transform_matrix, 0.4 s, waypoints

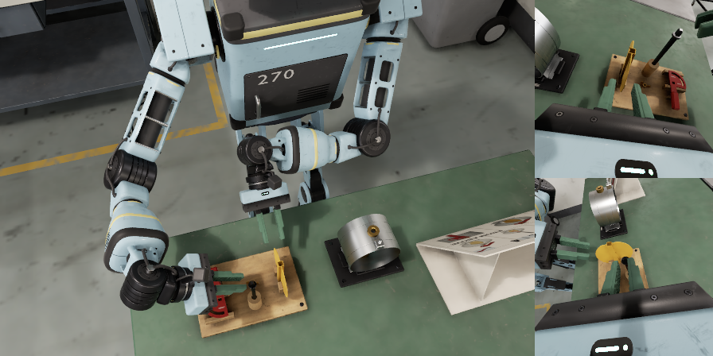R 545 -260 176, 0 82 -57, 100 0 -1, 14. L 430 -152 112, 81 -1 -59, 0 -100 2, 29. Base. Camera 882 -265 1097, -53 12 -84, 26 97 -2
right matrix: 0.006 1.000 -0.002 0.545 0.567 -0.002 0.823 -0.260 0.823 -0.006 -0.567 0.176; gripper: 0.014
left matrix: 0.592 0.004 0.806 0.430 0.016 -1.000 -0.007 -0.152 0.806 0.017 -0.592 0.112; gripper: 0.029
base: 0.000 0.000 0.000

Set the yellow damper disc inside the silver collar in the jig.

right matrix: 0.008 1.000 0.001 0.545 0.567 -0.005 0.824 -0.236 0.824 -0.006 -0.567 0.162; gripper: 0.013
left matrix: 0.587 -0.005 0.809 0.466 0.016 -1.000 -0.018 -0.156 0.809 0.023 -0.587 0.090; gripper: 0.025
